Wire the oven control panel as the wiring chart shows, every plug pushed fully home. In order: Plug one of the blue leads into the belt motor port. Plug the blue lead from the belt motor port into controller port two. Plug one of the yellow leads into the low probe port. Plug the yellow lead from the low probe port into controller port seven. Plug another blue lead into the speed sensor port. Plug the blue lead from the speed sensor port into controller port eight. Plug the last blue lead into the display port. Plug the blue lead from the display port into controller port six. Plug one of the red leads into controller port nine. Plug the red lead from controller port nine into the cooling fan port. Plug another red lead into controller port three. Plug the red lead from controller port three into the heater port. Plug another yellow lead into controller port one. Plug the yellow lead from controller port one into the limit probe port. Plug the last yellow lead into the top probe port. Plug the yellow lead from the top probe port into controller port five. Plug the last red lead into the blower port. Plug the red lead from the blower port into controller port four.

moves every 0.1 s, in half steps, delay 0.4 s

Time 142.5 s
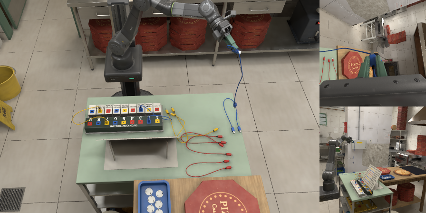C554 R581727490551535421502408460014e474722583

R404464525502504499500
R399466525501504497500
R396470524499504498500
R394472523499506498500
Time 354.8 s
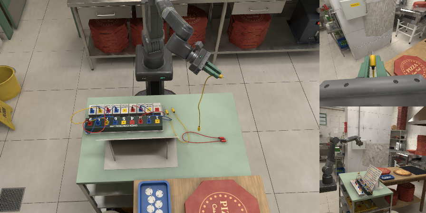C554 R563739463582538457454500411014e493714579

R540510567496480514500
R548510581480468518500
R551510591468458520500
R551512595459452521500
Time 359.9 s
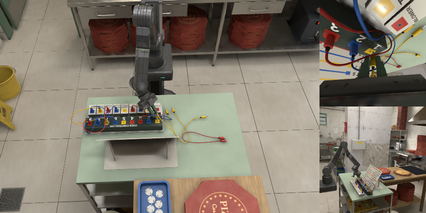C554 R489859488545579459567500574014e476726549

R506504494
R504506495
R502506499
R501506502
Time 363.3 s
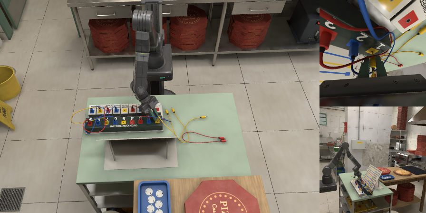C554 R491861484547577457567500574014e475729545

R500494504
R502494503493500492500
R501498502487500485500
R500502500488500486500
R500504500
R501506502
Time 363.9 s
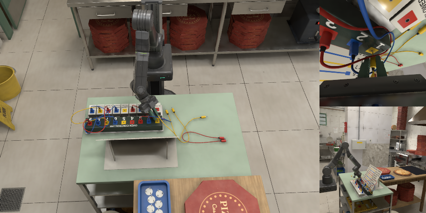C554 R491861485547577457567500574014e475729545

R501508502
R501512502
R501516502
R501522502
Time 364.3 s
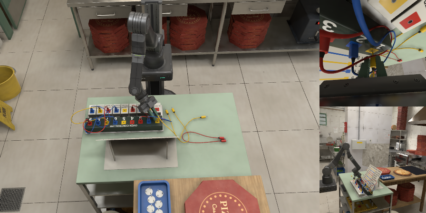C554 R491861484553570452567500574014e470731543

R500500500502500503500
hold
hold
hold
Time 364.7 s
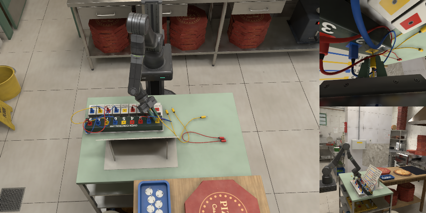C554 R491862485554568451567500574014e469732542

hold
hold
R502500503
R502502503501500502500
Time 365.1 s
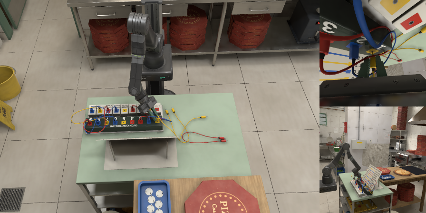C554 R491862484553570452567500574014e470731542

R502504503
hold
R499504503502500499500
R502504503
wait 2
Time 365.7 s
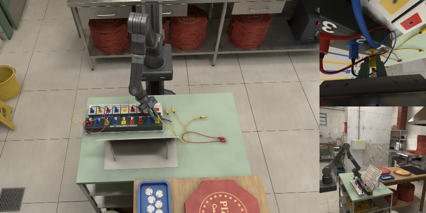C554 R491862484552570451567501574014e470731542

R503506501
R501504502
hold
R500504504
hold
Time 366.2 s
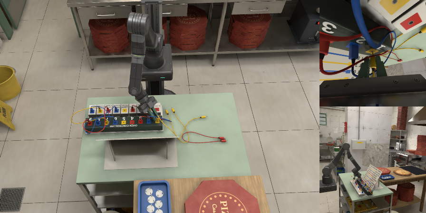C554 R491862484553570451568500574014e470731542

R503504505
hold
R504506507
R505504504
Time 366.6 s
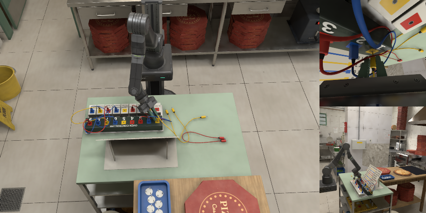C554 R491862484553569451567500574014e470731542

R506504503
hold
R504504500
R503504498
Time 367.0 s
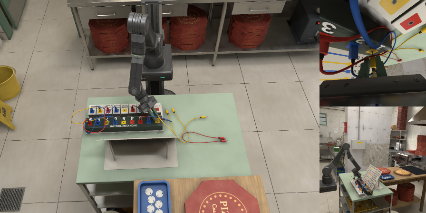C554 R491862484553569451568500574014e470731542

R501504497
R500504496
R498504497
R495506496
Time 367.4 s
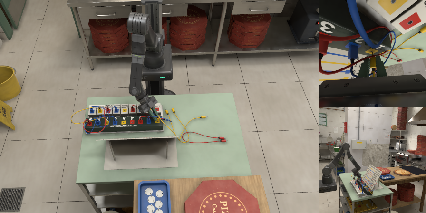C554 R492862484553570452567500574014e470731542

R495504498
R494504501
R492504502
R493506504
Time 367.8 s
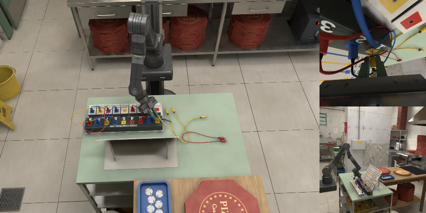C554 R491862484553570452567499574014e470732542

R497504506
R498504508
R499504507
R504504507
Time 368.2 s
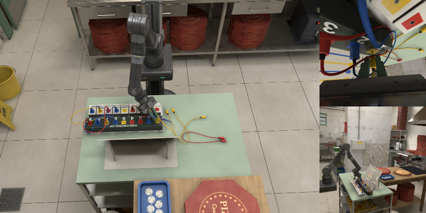C554 R491862484554569452567499574014e469732542

R502504503
hold
R502506503503502501500
R501504502501504502500
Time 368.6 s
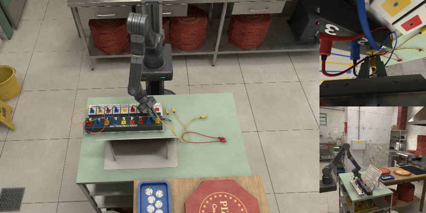C554 R490862484553569451568500574014e469732542

hold
R502506503
R505504504
R509504504
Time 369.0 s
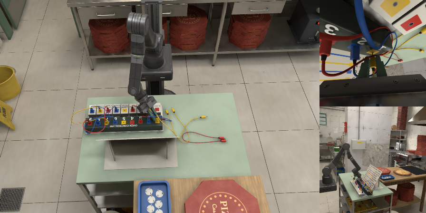C554 R490862484552570451568500573014e469731542

R510506506
R510506506
R509504504
R503504501
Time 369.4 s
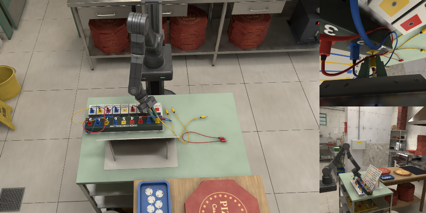C554 R490862485552570450569501572014e469731542

R498504501503502501500
R498506501
hold
hold
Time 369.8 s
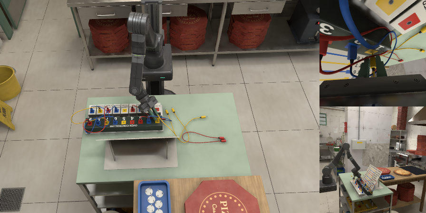C554 R492862485552570450569501572014e470731542

R500504500
R501504497
hold
R502504495
R502504495
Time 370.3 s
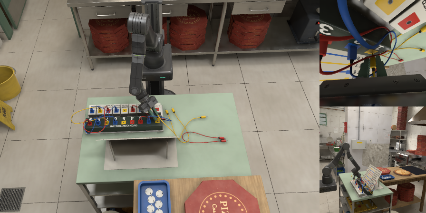C554 R492862485552570450569500572014e470731542

R502506495
hold
R500504496
hold
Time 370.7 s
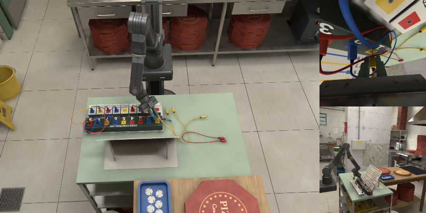C554 R492862484551570451569500572014e470731542

R499504494
R497504495
R496504498
R496504500
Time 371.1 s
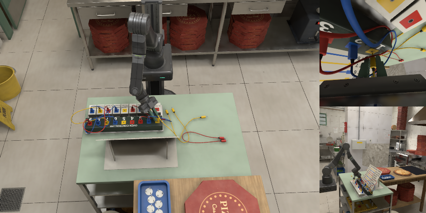C554 R492862484552570451569500572014e470731542

R494504501
R492504502
R493504504
R494504506
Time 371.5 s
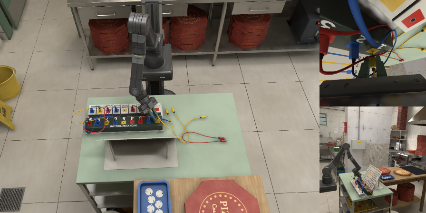C554 R491862483552570451569500572014e470732542

R499504503
R502506499501500502500
R502506499
R502506499500498500500
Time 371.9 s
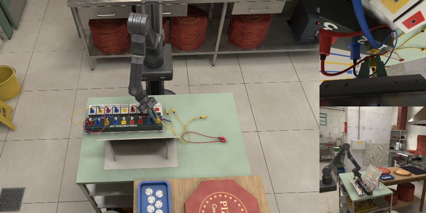C554 R490862483552570450569500572014e470732542

R501506502
hold
R501504502
R501506502
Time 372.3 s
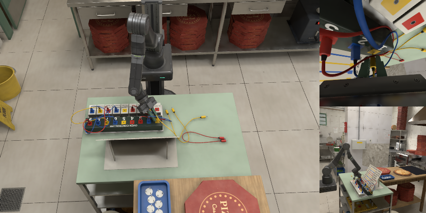C554 R490862484552570450569500572014e470732542

R501508502
hold
R503508505
R503506505502498503500
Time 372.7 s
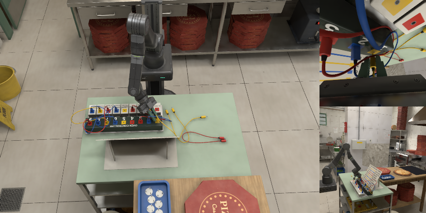C554 R490862484552569450569500573014e469732542

R501506506
R502506508
R503506510503500501500
R505504509
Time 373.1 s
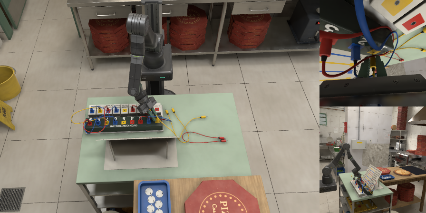C554 R490862484552569450569500572014e469732542

R505504509
R503506510
R504506507
R504504507
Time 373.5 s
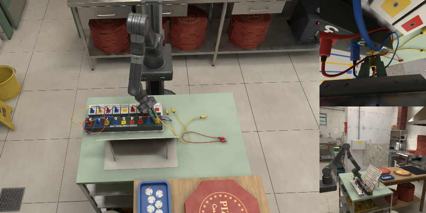C554 R490862484552569450569501573014e469732542

R506504506
R507504505
R507506505
hold
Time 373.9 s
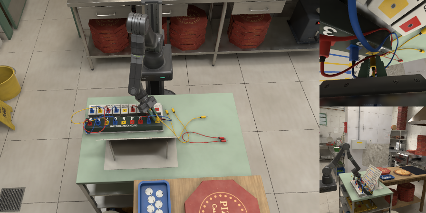C554 R490862485552569450569501573014e469732542

R505504502
R504504502503500501500
R503506501503502501500
hold
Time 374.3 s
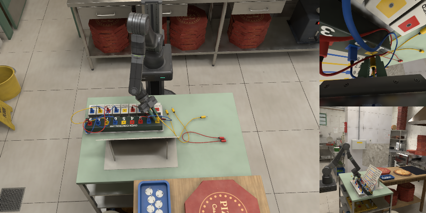C554 R491862485552570450569501573014e470731542

R501504502501502502500
R501506502501502502500
R503506498
hold
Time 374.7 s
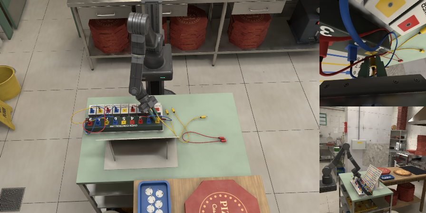C554 R491862485552570450569500572014e470731542

R506504499
R507504496
R507506496
R505506497
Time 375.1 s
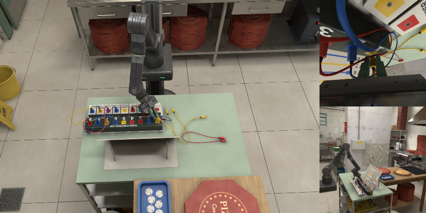C554 R491862485551570450570500572014e470731542

R505504497
hold
R502504496
R502506496
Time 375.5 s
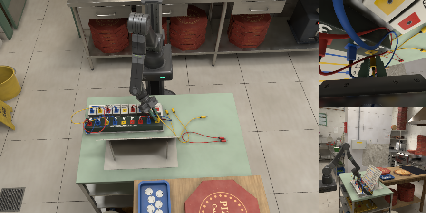C554 R492862485551570450570500572014e470731542

R501504497
R501504497
R500504496
R498506497
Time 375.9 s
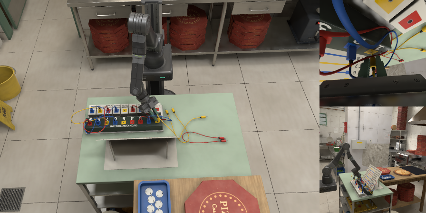C554 R492862484551570450570500572014e471731542

R496504498
R495504496
hold
R495506498
